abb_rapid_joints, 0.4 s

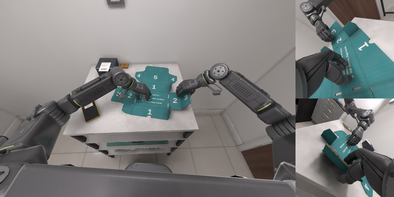R joints 51 50 -54 94 102 -70 -60, 496 -170 886, 4 10 -99, 0 99 10, 32, tips 12 15 105, 17 60 105, 4 59 105, -10 59 102, -23 62 92. L joints 50 36 -59 104 74 -66 -29, 478 51 865, 7 1 -100, -15 99 0, 28, tips 12 -19 104, 18 -60 105, 3 -60 105, -10 -60 102, -23 -62 92. Torso joints 697. Base. Camera 122 4 1358, 59 3 -81, 6 -100 0
T_ROB_R: MoveAbsJ [51.4,50.0,-54.4,93.8,101.8,-69.7,-60.1], vmax, fine, tool0;
T_ROB_R: g_MoveTo 31.7;
T_ROB_R: Set_thumb [12.2,15.2,104.7];
T_ROB_R: Set_index [17.4,59.9,105.3];
T_ROB_R: Set_middle [3.8,59.2,105.2];
T_ROB_R: Set_ring [-10.1,59.5,101.9];
T_ROB_R: Set_little [-23.1,61.7,91.6];
T_ROB_L: MoveAbsJ [50.1,36.3,-59.0,103.6,73.8,-65.9,-29.1], vmax, fine, tool0;
T_ROB_L: g_MoveTo 28.1;
T_ROB_L: Set_thumb [12.2,-19.2,104.1];
T_ROB_L: Set_index [17.6,-59.9,104.7];
T_ROB_L: Set_middle [3.4,-59.9,105.4];
T_ROB_L: Set_ring [-10.4,-60.1,102.2];
T_ROB_L: Set_little [-23.0,-61.7,91.8];
Set_torso [696.9];
Set_base [0.0,0.0,0.0];

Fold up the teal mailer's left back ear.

T_ROB_R: MoveAbsJ [63.5,55.1,-58.9,97.9,109.6,-72.9,-54.9], vmax, fine, tool0;
T_ROB_R: g_MoveTo 31.6;
T_ROB_R: Set_thumb [12.2,15.9,104.2];
T_ROB_R: Set_index [17.2,60.0,105.3];
T_ROB_R: Set_middle [3.9,59.6,105.1];
T_ROB_R: Set_ring [-10.0,59.5,101.9];
T_ROB_R: Set_little [-23.7,61.0,92.2];
T_ROB_L: MoveAbsJ [49.7,36.6,-60.4,102.4,74.3,-63.7,-30.3], vmax, fine, tool0;
T_ROB_L: g_MoveTo 27.3;
T_ROB_L: Set_thumb [14.3,-21.9,104.7];
T_ROB_L: Set_index [18.5,-62.6,106.3];
T_ROB_L: Set_middle [3.4,-59.7,105.3];
T_ROB_L: Set_little [-23.0,-61.6,91.8];
Set_torso [695.2];
Set_base [0.0,-0.2,0.0];
